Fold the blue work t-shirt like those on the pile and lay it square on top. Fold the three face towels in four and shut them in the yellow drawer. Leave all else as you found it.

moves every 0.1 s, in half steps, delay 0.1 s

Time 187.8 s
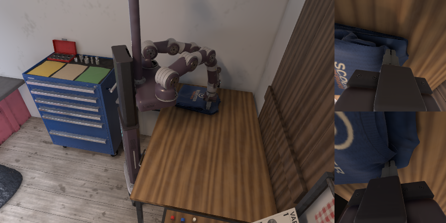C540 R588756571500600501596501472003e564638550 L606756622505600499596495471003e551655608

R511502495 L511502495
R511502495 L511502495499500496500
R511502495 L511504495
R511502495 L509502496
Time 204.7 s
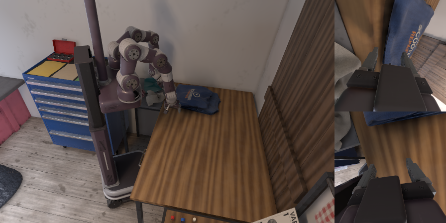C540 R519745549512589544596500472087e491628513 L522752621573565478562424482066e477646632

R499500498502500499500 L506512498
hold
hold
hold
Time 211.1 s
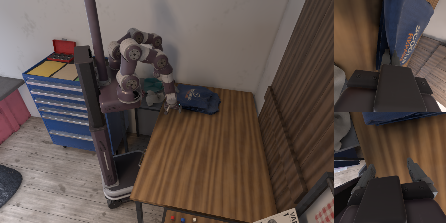C540 R520745549513588545596500472090e492629513 L532752619573564478562424482007e482646626

R508500497 L505466496
R512500496 L509454496502500503500
R512500493 L512446493501500504500
R514498492 L514444492
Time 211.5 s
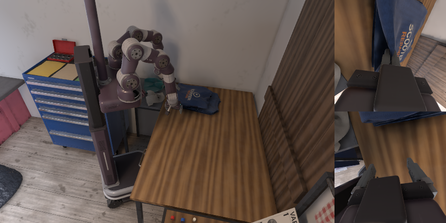C540 R522746549513588545596500472090e494629513 L533745618573566479563425481007e482639624

R514498492502500499500 L516444491
R514500492 L520444493
R514500492502500499500 L524446492
R513500491 L526446491
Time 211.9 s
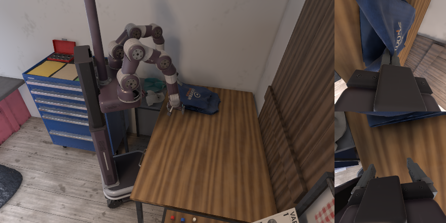C540 R525746547513588546596500472090e497629512 L537733617572567479564425481007e482627621

R515502489503502498500 L526446488500500500500
R515502489 L526448488
R513502488502500499500 L529448489
R515502489503500500500 L530448490
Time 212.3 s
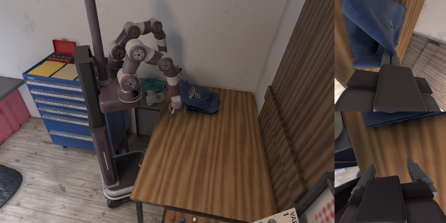C540 R529746546514587547596500471090e499631510 L543721615572567479564426481007e482617616

R516502491504500499500 L530448490
R517500490503500498500 L531450488
R515502489503500498500 L531450488500502497500
R516502491503500498500 L532450489499500496500
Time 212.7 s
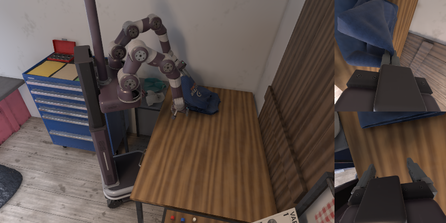C540 R533747543514586549596500472090e502633508 L551710613572567479564426481007e481610611

R517500490503500498500 L533450488
R519500489504500499500 L535450490
R517502490504500499500 L535450490499502496500
R520500490505502496500 L533452488
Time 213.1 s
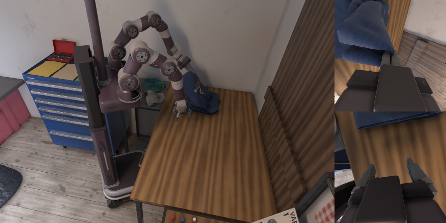C540 R537748541515584552596500472090e504635506 L558700610573566479563424482007e480604608

R520498490505500496500 L535452487499500496500
R522498489504500499500 L538454487498500494500
R523498488504500499500 L538454487497500492500
R525498487506500498500 L538454487497500492500
